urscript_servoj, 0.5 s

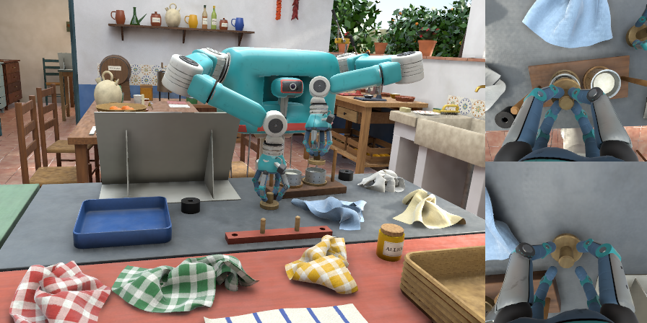R joints 79 48 -94 104 -97 66 33, 424 -180 38, -1 0 -100, -76 -65 0, 46, tips 0 -29 123, 30 0 123, 0 30 123, -30 0 123. L joints 93 29 -88 126 -109 78 69, 315 29 130, 24 -6 -97, 63 -75 20, 16, tips 0 13 123, 13 0 123, 0 -17 123, -17 0 122. Torso joints 477. Base. Camera 1489 -644 452, -91 32 -26, 32 95 4
servoj([1.3782, 0.8356, -1.6437, 1.8101, -1.6957, 1.1527, 0.5720]) # right
rq_move(162) # right
set_thumb([0.000, -0.029, 0.123]) # right
set_index([0.030, 0.000, 0.123]) # right
set_middle([0.000, 0.030, 0.123]) # right
set_ring([-0.030, 0.000, 0.123]) # right
servoj([1.6168, 0.5049, -1.5424, 2.1921, -1.8986, 1.3628, 1.2031]) # left
rq_move(222) # left
set_thumb([0.000, 0.013, 0.123]) # left
set_index([0.013, 0.000, 0.123]) # left
set_middle([0.000, -0.017, 0.123]) # left
set_ring([-0.017, 0.000, 0.122]) # left
set_torso([0.477])
set_base([0.000, 0.000, 0.0000])

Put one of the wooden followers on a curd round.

set_middle([0.000, 0.030, 0.124]) # right
set_ring([-0.030, 0.000, 0.124]) # right
servoj([1.5831, 0.4864, -1.5762, 2.1827, -1.9517, 1.3530, 1.2163]) # left
rq_move(252) # left
set_thumb([0.000, 0.002, 0.117]) # left
set_index([-0.002, -0.001, 0.115]) # left
set_middle([-0.002, -0.001, 0.115]) # left
set_ring([0.000, -0.001, 0.113]) # left
